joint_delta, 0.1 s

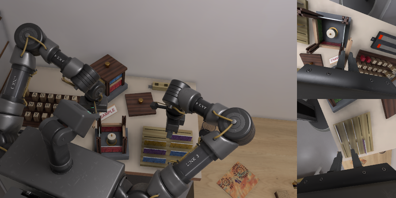R joints 133 36 -116 122 -73 30 -111, 441 -250 200, 0 0 -100, 97 24 0, 28. L joints 125 11 -103 124 -69 23 45, 401 77 167, 5 3 -100, -37 93 1, 11. Torso joints 719. Base. Camera -323 -337 1266, 63 16 -76, 35 -93 10

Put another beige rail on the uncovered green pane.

R499499500499501499500500 L500460520507511497590489 B500500500
